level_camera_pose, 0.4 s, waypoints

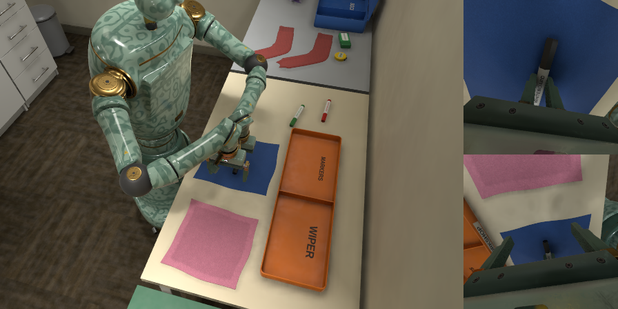R -24 982 696, -1 100 0, -96 -1 28, 110. L 17 1074 835, -1 100 0, -96 -1 27, 18. Base. Camera 1091, -1 78 62, 100 1 0
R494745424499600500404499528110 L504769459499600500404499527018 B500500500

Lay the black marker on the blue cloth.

L504769459499600500404499527033
